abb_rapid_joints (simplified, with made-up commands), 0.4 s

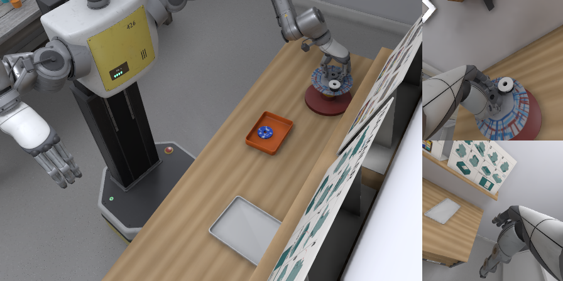R joints 59 116 -28 109 -71 77 -157, 443 -409 496, 0 0 -100, 100 0 0, 104, tips 9 -10 133, 25 112 135, 7 113 135, -11 113 131. L joints 27 91 -49 114 43 -50 75, 577 542 125, 0 0 -100, -93 -38 0, 24, tips 15 -30 134, 26 -71 136, 7 -70 135, -11 -65 131. Torso joints 728. Base. Camera 1070 -522 1187, -46 41 -78, 73 68 -7
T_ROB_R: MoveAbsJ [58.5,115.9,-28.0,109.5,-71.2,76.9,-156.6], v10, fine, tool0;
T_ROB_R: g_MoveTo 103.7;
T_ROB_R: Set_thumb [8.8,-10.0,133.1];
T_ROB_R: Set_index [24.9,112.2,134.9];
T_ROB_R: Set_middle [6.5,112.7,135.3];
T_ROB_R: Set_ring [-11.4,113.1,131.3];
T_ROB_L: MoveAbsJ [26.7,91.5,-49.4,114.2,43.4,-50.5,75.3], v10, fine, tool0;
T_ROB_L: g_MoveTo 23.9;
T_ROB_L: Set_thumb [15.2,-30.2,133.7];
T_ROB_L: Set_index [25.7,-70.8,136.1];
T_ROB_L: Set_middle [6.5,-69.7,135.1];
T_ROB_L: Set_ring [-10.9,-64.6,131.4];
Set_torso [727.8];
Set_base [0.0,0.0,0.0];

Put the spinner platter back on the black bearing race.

T_ROB_R: MoveAbsJ [58.5,115.9,-28.0,109.5,-71.2,76.8,-156.7], v10, fine, tool0;
T_ROB_L: MoveAbsJ [25.7,90.1,-49.7,113.2,41.5,-49.9,75.9], v40, fine, tool0;
T_ROB_L: g_MoveTo 8.8;
T_ROB_L: Set_thumb [17.2,-54.6,125.7];
T_ROB_L: Set_index [23.3,-51.7,129.7];
T_ROB_L: Set_middle [6.6,-63.1,132.2];
Set_base [0.1,0.0,0.0];
